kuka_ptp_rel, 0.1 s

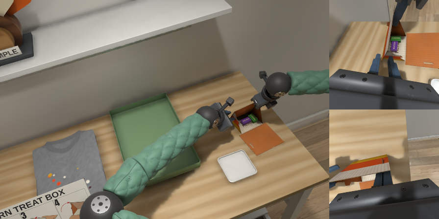R joints 96 43 -91 110 74 -81 64, 804 -131 879, 38 2 -93, 8 -100 1, 1. L joints 101 42 -105 108 95 -32 151, 810 3 875, 32 -68 -66, -93 -7 -37, 22. Torso joints 477. Base. Camera 114 452 1847, 65 -16 -74, -36 -93 -11

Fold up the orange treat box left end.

R: GRIP(0.0)
L: PTP_REL {A1 -0.01, A2 -0.24, A3 0.06, A4 -0.16, A5 -0.07, A6 -0.02, A7 0.15}
